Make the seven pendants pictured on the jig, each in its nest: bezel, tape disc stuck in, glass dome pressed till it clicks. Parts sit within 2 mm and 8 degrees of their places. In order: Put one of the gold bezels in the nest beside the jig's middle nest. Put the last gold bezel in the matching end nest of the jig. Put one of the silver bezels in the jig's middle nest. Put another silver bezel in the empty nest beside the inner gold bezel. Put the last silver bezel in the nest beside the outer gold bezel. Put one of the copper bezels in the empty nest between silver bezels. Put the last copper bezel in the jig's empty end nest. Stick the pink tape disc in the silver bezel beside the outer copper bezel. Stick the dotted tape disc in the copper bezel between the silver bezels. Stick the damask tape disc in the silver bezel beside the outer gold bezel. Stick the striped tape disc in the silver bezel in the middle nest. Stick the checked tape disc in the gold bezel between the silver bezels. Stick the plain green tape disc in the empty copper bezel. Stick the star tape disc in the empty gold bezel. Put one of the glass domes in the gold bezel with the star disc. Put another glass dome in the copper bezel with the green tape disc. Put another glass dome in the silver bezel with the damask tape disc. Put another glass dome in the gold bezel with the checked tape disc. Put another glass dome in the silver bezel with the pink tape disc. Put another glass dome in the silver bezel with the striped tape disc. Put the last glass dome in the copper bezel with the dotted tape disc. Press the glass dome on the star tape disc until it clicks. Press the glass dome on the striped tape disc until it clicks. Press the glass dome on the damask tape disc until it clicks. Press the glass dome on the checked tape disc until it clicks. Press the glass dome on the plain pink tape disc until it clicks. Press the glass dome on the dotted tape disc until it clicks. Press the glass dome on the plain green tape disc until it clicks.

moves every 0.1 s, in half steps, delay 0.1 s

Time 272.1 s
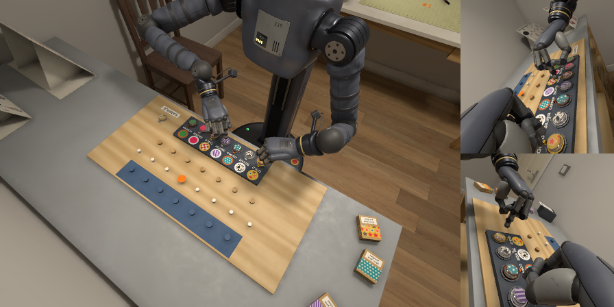C557 R495673384518594471524467409000t529552584i517553626m506544579r490540575l476539570e424631478 L529673360468594512594533493000t521456580i517452625m506456575r490460566l478461560e609681398

Rt496497497i500497499r500500494l501500495
Rt498498498i500497499r500500495 L500502500
R503504500t498498498i500496499 L500504500
R503514500r500500498 L499512502
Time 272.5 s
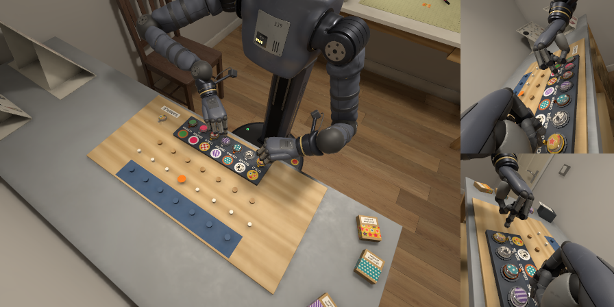C557 R495673384517594471524467409000t522546581i517551625m506544575r490540567l478538560e424631478 L529673360468594512594533493000t521456580i517452625m506456575r490460566l478461560e609681398

R500524500 L499524502
R500528500 L499528502
R500524500 L499524502
R500520500 L500520500
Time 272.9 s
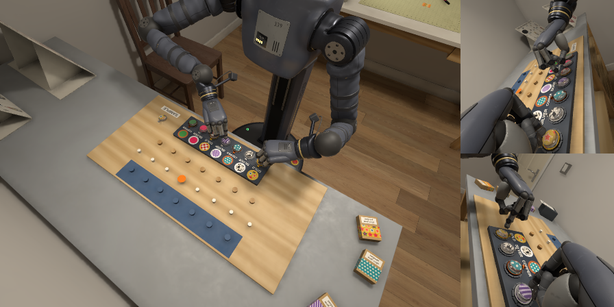C557 R495678384518594471524467409000t521545580i517548625m506544575r490540566l478538560e425635478 L528678361468594512594533493000t521456580i517452625m506456575r490460566l478461560e609682401

R500516500 L500518500
R502516501 L500516500
R500516500 L500516500
R500520500 L501520498
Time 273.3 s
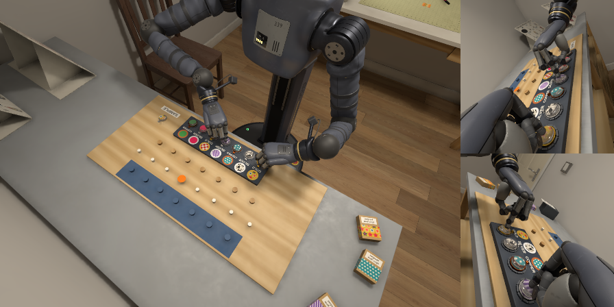C557 R495680384518594470524466409000t521545580i517549625m506544575r490540566l478538560e425636479 L528680361467594512594534493000t521456580i517452625m506456575r490460566l478461560e610682403

R498520499i500498499 L501520498i500501500
R498520499
L498520499
Ri501494498 Li500502499
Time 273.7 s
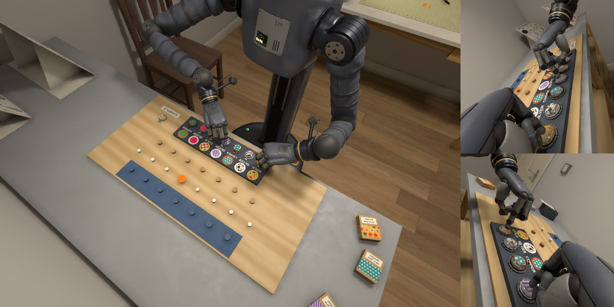C557 R495680384518593469525465410000t521545580i517550625m506544575r490540566l478538560e426637479 L528680361466594511594535493000t521456580i517451625m506456575r490460566l478461560e610682403

Ri501495498
Ri501494498 Li500503499
R500516500i501496499 L498516499i501505498
R500508500i501494498 L500510500i501506498
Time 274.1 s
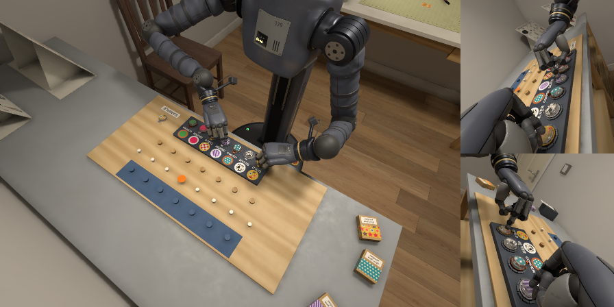C557 R495680384518593469524465409000t521545580i517549625m506544575r490540566l478538560e426637479 L528680361466593511594535493000t521456580i517451625m506456575r490460566l478461560e610682403

R500500500i501496499 L500500500i501504499
R500488500 L501490498i500502500
R491480508i500497499 L491482505i500502499
R472478519i500499500 L472478519
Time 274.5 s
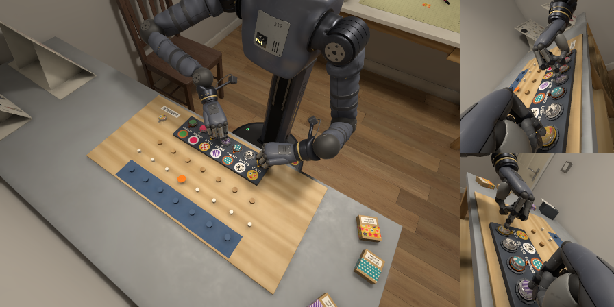C557 R494678384518594471524467409000t521544580i518546624m506544575r490540566l478538560e425635480 L528679361468594512594533493000t521456580i518454624m506456575r490460566l478461560e609682401

R456488529i500502501e482464545 L458486530i500498501
R450500534i500502501e483466553 L453498534i500499500
R460508527e491478544 L462508526i500499501
R479514514e497492523 L479514514
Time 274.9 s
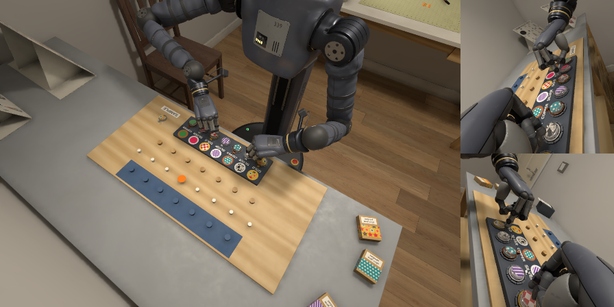C557 R485678391518594470524467409000t521544580i518547624m506544575r490540566l478538560e421629490 L519678367468594512594533493000t521456580i518453624m506456575r490460566l478461560e604684402

R493518502 L493518505i500501500
R500520500 L500520500i499500500
R500520500 L500518500
R499520502 L502520501i500499500
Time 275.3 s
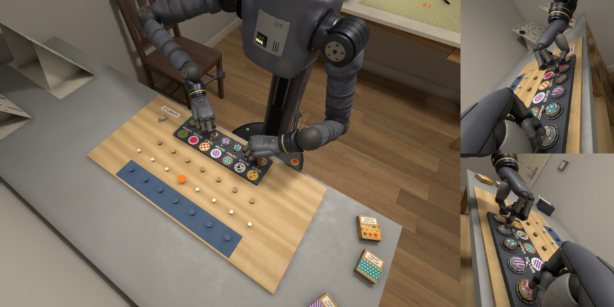C557 R485680391518594470525466409000t521544580i518548624m506544575r490540566l478538560e422630491 L518680368467594512594534493000t521456580i517452624m506456575r490460566l478461560e604684404

R499524502 L501524498
R498524499i499500500 L500524497
R498524499 L500524497
Ri500499500
